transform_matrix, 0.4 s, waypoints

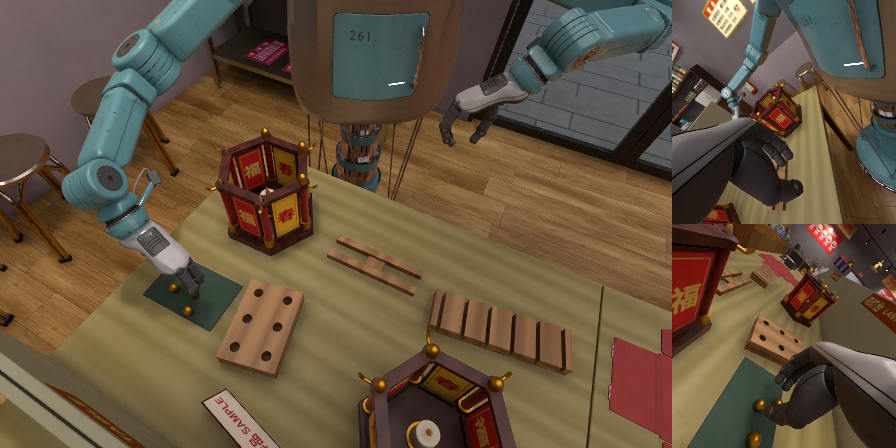R 554 -400 875, 0 0 -100, 67 74 0, 28, tips 15 25 125, 24 69 125, 7 69 125. L 360 141 1033, 0 0 -100, 2 100 0, 30, tips 15 -25 125, 24 -69 125, 7 -69 125. Base. Camera 907 -156 1500, -60 6 -80, 7 100 3
right matrix: -0.740 0.673 -0.001 0.554 0.673 0.740 -0.001 -0.400 0.000 -0.001 -1.000 0.875; gripper: 0.028; thumb: 0.015 0.025 0.125; index: 0.024 0.069 0.125; middle: 0.007 0.069 0.125
left matrix: -1.000 0.019 0.002 0.360 0.019 1.000 0.002 0.141 -0.002 0.002 -1.000 1.033; gripper: 0.030; thumb: 0.015 -0.025 0.125; index: 0.024 -0.069 0.125; middle: 0.007 -0.069 0.125
base: 0.000 0.000 0.000

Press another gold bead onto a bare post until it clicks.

right matrix: -0.740 0.673 0.000 0.555 0.673 0.740 -0.003 -0.401 -0.002 -0.002 -1.000 0.866; thumb: 0.015 0.026 0.124
left index: 0.024 -0.070 0.125; middle: 0.007 -0.070 0.125
